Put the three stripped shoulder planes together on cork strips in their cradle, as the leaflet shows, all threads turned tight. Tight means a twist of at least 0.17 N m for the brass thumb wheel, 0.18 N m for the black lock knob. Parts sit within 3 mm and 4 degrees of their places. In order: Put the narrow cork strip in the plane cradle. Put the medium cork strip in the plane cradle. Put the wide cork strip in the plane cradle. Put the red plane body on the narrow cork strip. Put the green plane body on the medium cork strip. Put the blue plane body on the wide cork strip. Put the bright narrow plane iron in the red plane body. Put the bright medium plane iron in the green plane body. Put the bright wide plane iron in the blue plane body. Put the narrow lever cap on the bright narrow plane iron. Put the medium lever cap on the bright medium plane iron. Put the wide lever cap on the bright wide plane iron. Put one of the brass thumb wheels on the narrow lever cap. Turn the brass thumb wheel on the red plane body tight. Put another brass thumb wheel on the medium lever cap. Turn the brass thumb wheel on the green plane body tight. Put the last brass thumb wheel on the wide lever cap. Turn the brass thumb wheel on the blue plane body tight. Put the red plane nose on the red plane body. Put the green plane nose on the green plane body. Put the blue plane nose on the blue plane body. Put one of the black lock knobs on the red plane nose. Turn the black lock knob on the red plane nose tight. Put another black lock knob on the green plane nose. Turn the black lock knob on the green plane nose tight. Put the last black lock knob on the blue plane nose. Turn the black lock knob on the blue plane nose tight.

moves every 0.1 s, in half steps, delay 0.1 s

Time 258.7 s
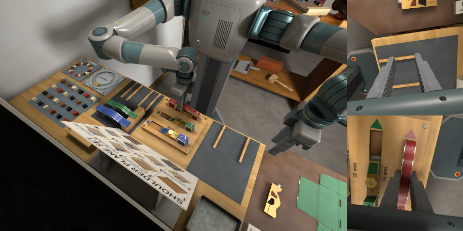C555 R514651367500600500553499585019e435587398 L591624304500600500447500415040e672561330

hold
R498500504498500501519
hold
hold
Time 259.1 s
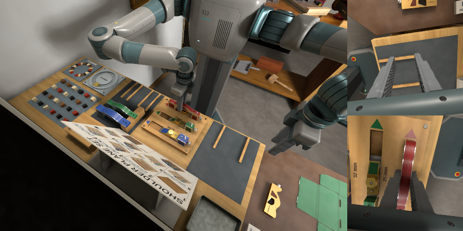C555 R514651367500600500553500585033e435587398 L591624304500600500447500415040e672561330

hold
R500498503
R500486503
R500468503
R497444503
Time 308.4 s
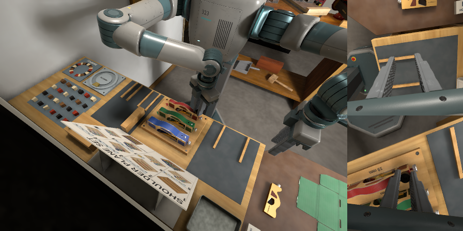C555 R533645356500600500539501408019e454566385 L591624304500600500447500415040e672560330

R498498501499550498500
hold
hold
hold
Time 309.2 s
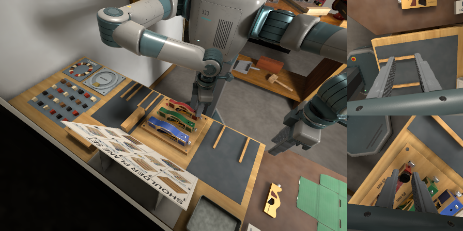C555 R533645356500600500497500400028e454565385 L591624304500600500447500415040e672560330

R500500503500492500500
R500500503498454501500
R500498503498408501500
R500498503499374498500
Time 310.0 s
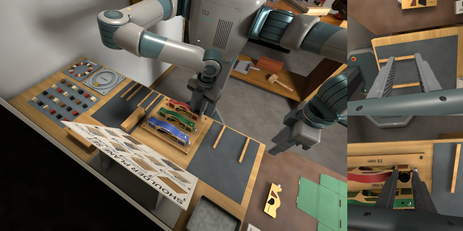C555 R533645356500600500580500440028e454567385 L591624304500600500447500415040e672560330

R500498503499358498500e500504500
R498498504499358498500
R498498504500358500500
R498500504500358500500
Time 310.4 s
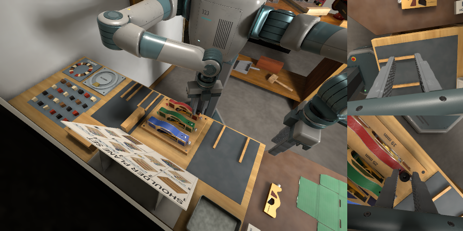C555 R533645356500600500598500520028e453568385 L591624304500600500447500415040e672560330

R500500503500358500500
R500498503500358500500
R500498503500358500500
R500498503500358500500
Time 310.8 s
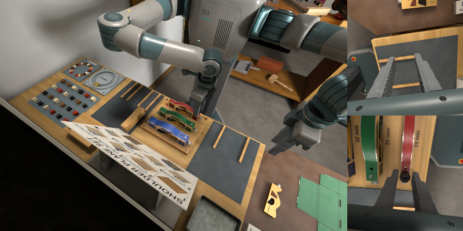C555 R533645356500600500550500587028e453569385 L591624304500600500447500415040e672560330

R500498503499358498500
R500498503499358498500e498498501
R498498501500358500500
R498498501500358500500
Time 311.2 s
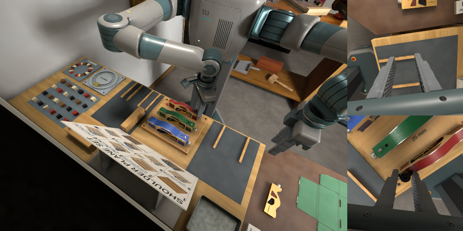C555 R533645356500600500468500595028e453570385 L591624304500600500447500415040e672560330

R500498503500358500500
R500498503500360500500
R500498503500360500500
R500498503500358500500
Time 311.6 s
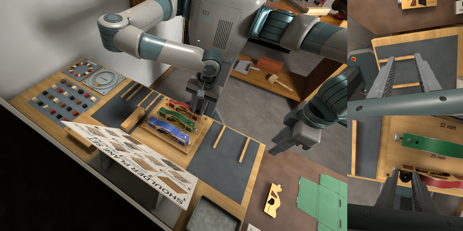C555 R533645356500600500408500539028e453570385 L591624304500600500447500415040e672560330

R500498503500358500500
R500498503498358501500
R500498503498366501500
R500500503500404500500
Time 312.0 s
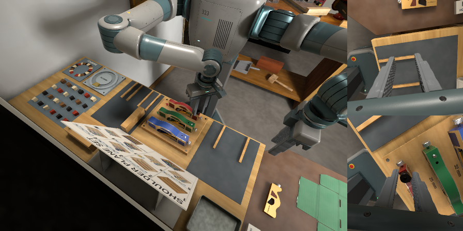C555 R533645356500600500409500457028e453571385 L591624304500600500447500415040e672560330

R500500503500450500500
hold
hold
hold
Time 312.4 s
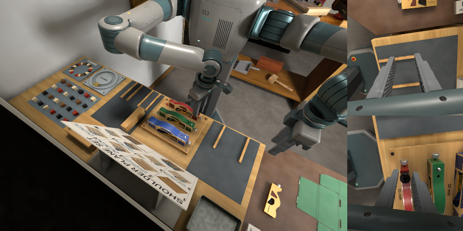C555 R533645356500600500427500431028e453571385 L591624304500600500447500415040e672560330

R498498504500500500472
hold
hold
hold
R500498503500508500500
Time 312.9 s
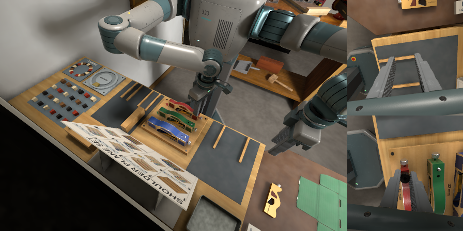C555 R533645356500600500428500431019e453571385 L591624304500600500447500415040e672560330

R500498503500548500500e500492500
R500498503500592500500
R500498503500626500500
R500498503500638500500
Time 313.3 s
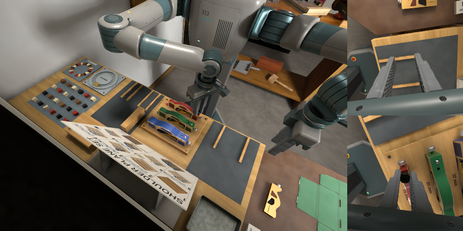C555 R533645356500600500409500458019e453570385 L591624304500600500447500415040e672560330

R500498503500642500500
R500498503500642500500
R501498504500642500500
R501498504500642500500
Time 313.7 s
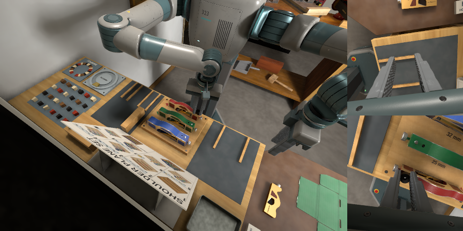C555 R532645356500600500408500540019e453570385 L590624304500600500447500415040e672561330

R501498504500642500500
R503498503500642500500
R503498503500642500500e502496499
R501498502500642500500
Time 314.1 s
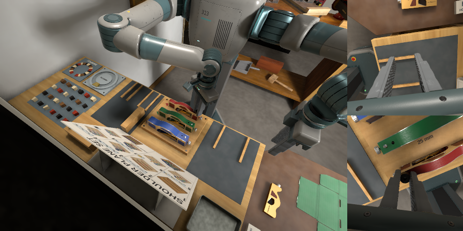C555 R532645356499600500469500595019e453570385 L590624304500600500447500415040e672561330

R501498502499642498500
R501498502499642498500
R503498500499642498500
R503498500499642498500e500496500
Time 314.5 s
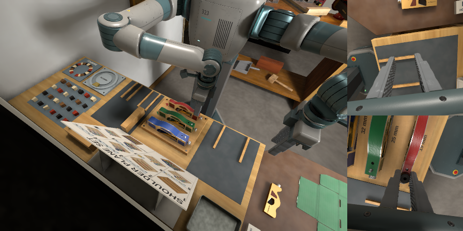C555 R532645356500600500550500586019e453569385 L591624304500600500447500415040e672560330

R503498500499642498500
R503498500499642498500
R502498499499642498500
R502498499500642500500e500496500
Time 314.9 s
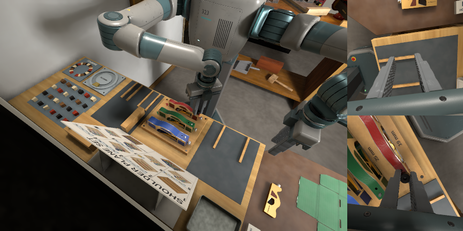C555 R532645356500600500598500520019e453568385 L591624304500600500447500415040e672560330

R502498499500642500500
R500498500498642501500
R500498500498642501500
R500498500497642500500
